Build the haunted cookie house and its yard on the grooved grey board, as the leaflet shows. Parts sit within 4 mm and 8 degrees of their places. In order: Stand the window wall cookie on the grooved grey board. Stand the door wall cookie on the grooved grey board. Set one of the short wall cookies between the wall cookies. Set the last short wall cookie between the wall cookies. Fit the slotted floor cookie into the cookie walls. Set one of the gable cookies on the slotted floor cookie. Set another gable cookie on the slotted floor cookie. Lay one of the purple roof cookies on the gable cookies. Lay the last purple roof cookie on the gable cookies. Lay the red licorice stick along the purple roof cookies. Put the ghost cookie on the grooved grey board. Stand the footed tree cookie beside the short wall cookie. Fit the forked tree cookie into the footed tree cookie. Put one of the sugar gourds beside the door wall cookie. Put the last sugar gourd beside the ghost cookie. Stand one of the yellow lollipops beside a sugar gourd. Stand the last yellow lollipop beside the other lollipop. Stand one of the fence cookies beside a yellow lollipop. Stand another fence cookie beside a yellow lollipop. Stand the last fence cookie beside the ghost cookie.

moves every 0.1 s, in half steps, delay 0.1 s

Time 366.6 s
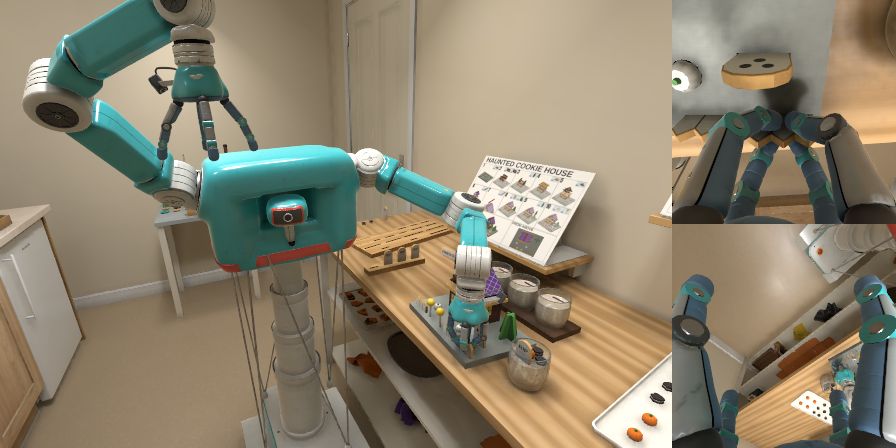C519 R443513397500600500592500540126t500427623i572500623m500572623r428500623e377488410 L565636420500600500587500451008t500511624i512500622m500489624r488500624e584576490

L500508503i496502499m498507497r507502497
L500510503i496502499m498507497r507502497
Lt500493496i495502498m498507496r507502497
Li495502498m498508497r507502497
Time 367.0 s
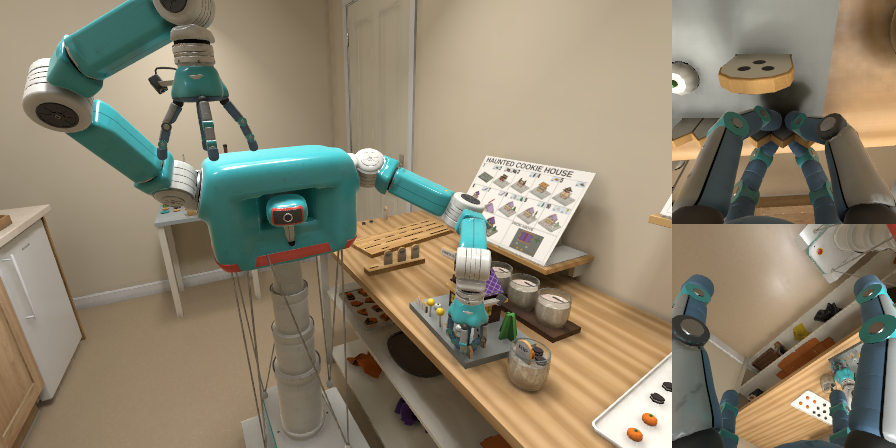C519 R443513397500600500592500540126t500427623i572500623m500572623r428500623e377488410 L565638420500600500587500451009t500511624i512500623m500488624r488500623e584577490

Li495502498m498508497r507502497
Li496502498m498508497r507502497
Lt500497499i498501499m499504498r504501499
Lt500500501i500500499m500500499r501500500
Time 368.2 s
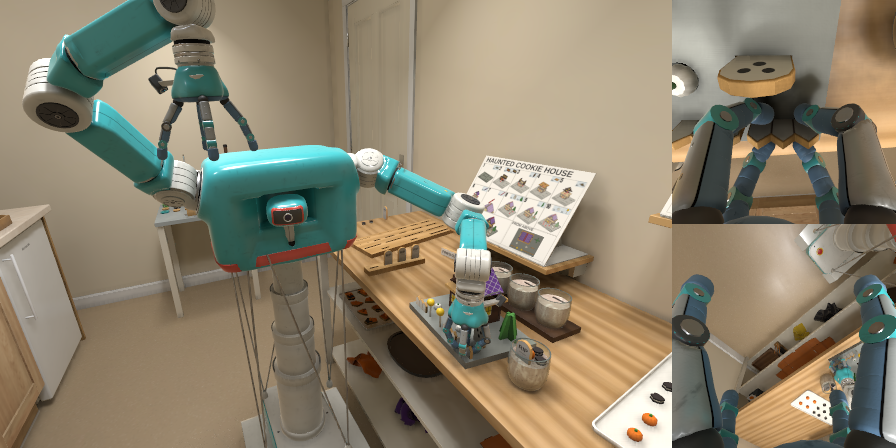C519 R443513397500600500592500540126t500427623i572500623m500572623r428500623e377488410 L565638420500600500587500451028t500521623i521500623m500479623r479500623e584577490

hold
hold
L499488501
L499470501
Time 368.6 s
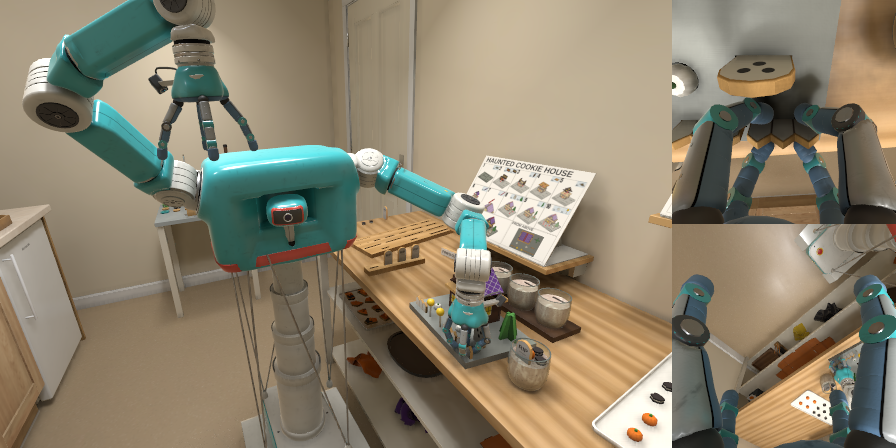C519 R443513397500600500592500540126t500427623i572500623m500572623r428500623e377488410 L565638420500600500587500451028t500521623i521500623m500479623r479500623e584576490

L500444500
L499420501
L493406490
L482404474
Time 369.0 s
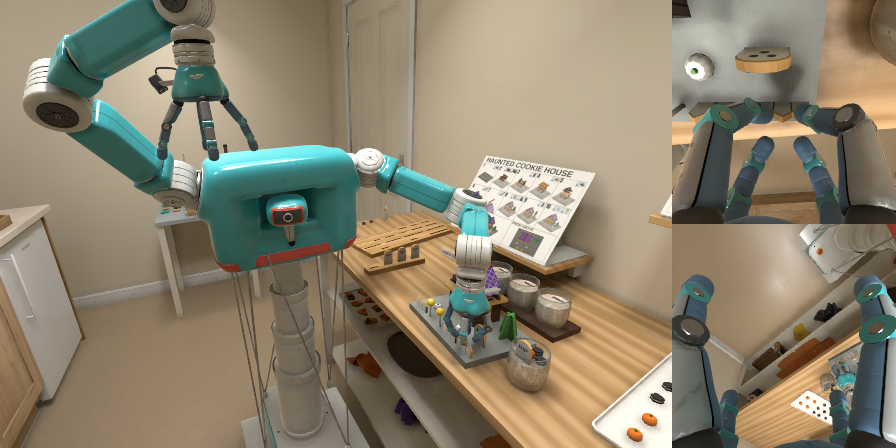C519 R443513397500600500592500540126t500427623i572500623m500572623r428500623e377488410 L565625420500600500587500451028t500520623i521500623m500479623r479500623e586570489

L467418451
L456442430
L448460418
L445466412
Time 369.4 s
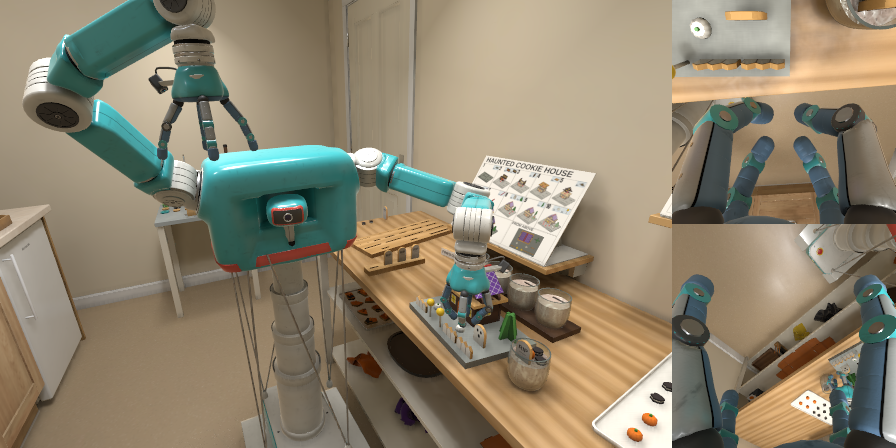C519 R443513397500600500592500540126t500427623i572500623m500572623r428500623e377488410 L558610408500600500587500451028t500520623i521500623m500479623r479500623e579564474

L447468414500500500500
L444468413
L445470415
L448470418
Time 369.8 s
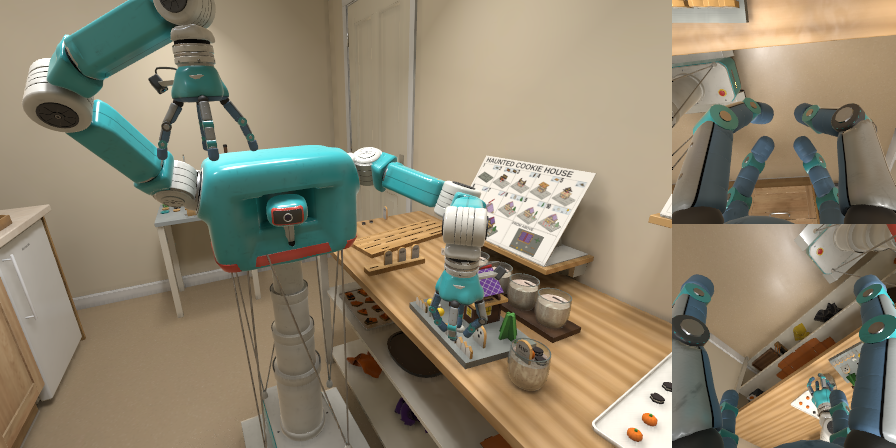C519 R443513397500600500592500540126t500427623i572500623m500572623r428500623e377488410 L546603389500600500587500451028t500520623i520500623m500479623r479500623e562557456

L457474431500500500500
L470482452
L484490474
L495494491
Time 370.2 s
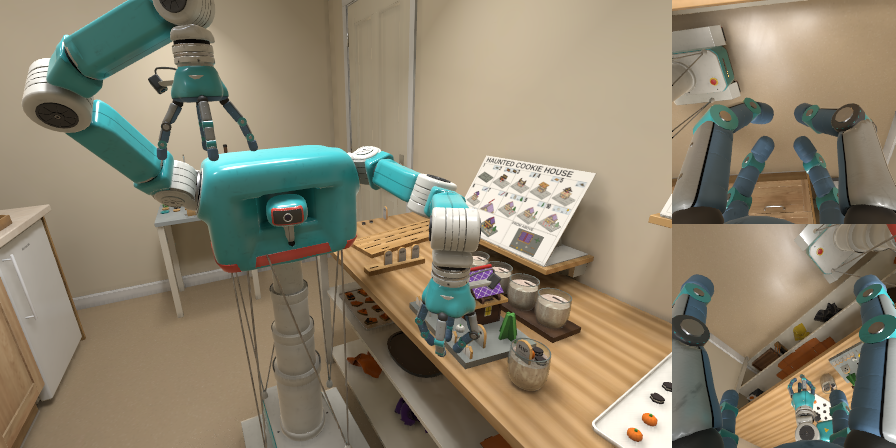C519 R443513397500600500592500540126t500427623i572500623m500572623r428500623e377488410 L538599375500600501587500451028t500520623i520500623m500479623r479500623e546550446

hold
hold
hold
hold
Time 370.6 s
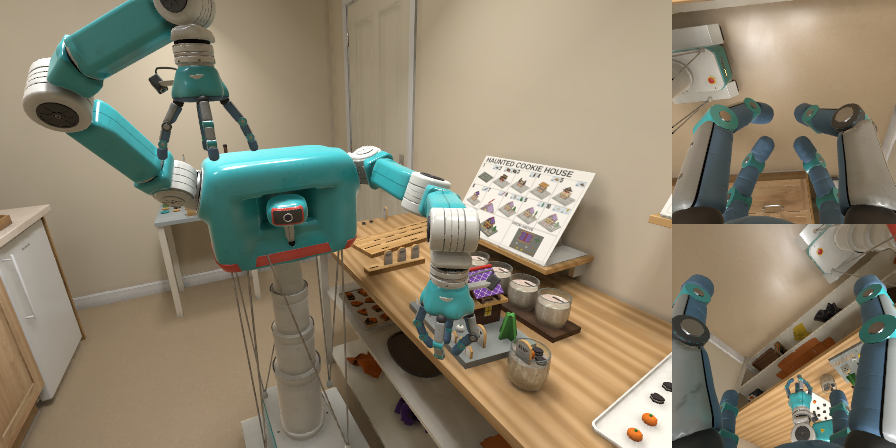C519 R443513397500600500592500540126t500427623i572500623m500572623r428500623e377488410 L538599374500600500587500451028t500520623i521500623m500479623r479500623e545550446

hold
hold
hold
hold
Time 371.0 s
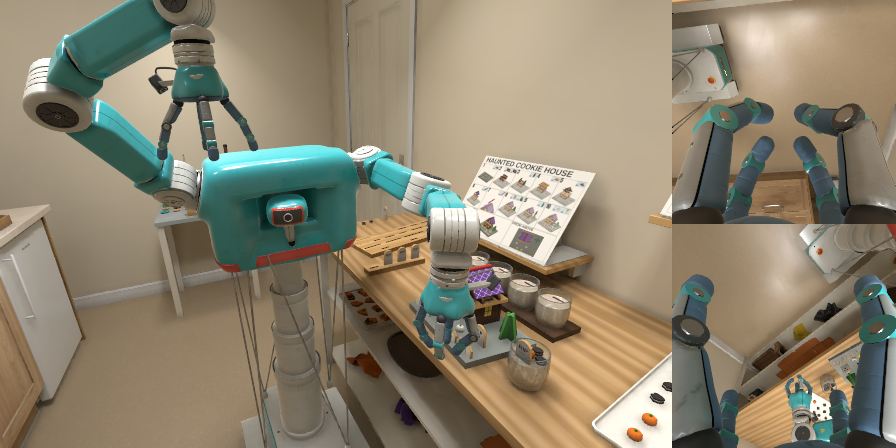C519 R443513397500600500592500540126t500427623i572500623m500572623r428500623e377488410 L538599374500600500587500451028t500520623i521500623m500479623r479500623e545550446

hold
hold
hold
hold
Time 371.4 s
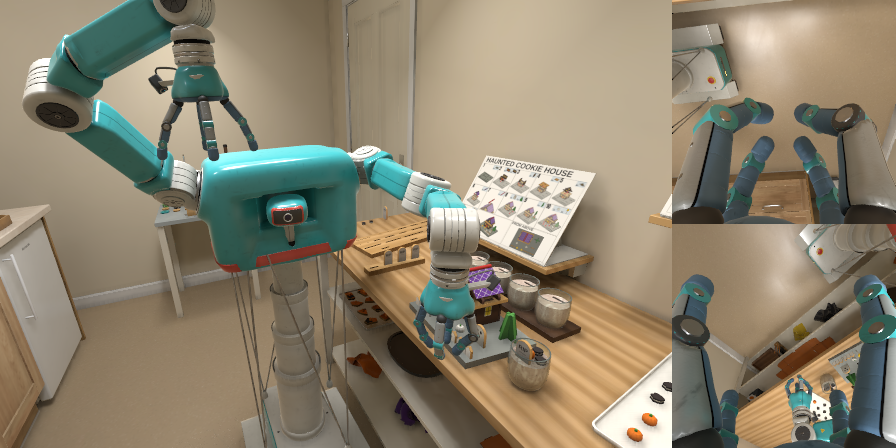C519 R443513397500600500592500540126t500427623i572500623m500572623r428500623e377488410 L538599374500600500587500451028t500520623i521500623m500479623r479500623e545550446

hold
hold
hold
hold
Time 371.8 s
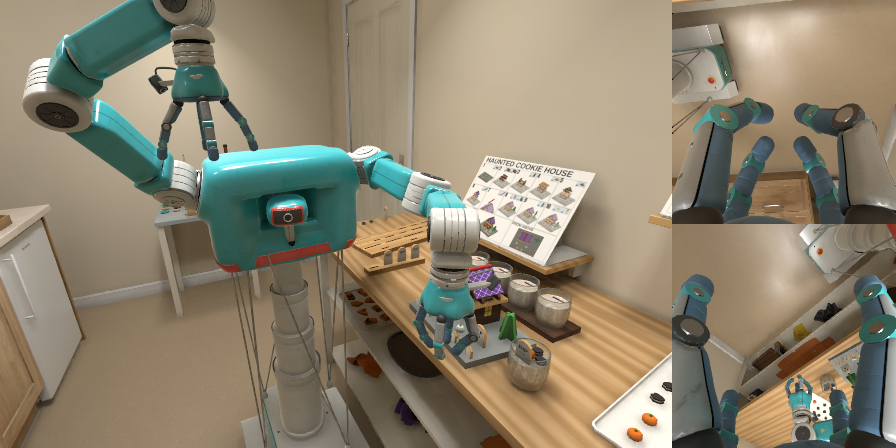C519 R443513397500600500592500540126t500427623i572500623m500572623r428500623e377488410 L538599374500600500587500451028t500520623i521500623m500479623r479500623e545550446

done
